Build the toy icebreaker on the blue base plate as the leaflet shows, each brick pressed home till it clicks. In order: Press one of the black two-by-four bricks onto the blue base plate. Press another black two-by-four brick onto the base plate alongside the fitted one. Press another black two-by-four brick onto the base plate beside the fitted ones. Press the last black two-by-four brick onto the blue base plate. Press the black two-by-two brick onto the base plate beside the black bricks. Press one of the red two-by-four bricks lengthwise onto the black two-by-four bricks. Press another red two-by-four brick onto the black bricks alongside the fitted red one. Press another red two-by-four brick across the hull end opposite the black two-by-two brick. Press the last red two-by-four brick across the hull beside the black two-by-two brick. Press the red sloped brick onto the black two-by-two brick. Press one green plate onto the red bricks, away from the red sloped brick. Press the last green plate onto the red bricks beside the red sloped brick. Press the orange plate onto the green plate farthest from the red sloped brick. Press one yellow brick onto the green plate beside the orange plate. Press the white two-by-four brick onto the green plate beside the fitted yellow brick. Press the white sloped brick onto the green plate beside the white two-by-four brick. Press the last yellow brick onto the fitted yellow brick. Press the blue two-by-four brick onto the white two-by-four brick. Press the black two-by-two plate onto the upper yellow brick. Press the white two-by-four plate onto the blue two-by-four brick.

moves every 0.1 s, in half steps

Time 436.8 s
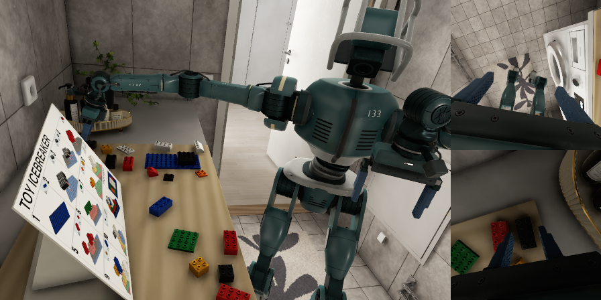C527 R388628496469595496487500599045e479574515 L595589375500600500405500532110e669543385

R500550494
R500538500500498500500
R501522502
hold
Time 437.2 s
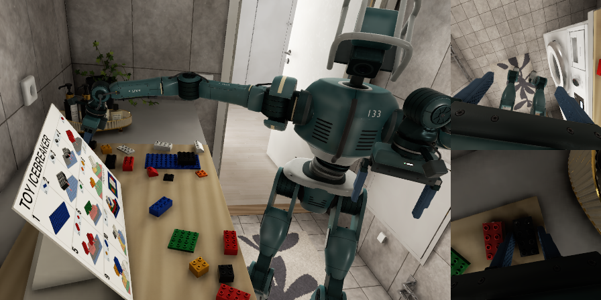C527 R389636495469595496486500599041e479575514 L595589375500600500405500532110e669543385

hold
R500498500500500500481
hold
R500500500
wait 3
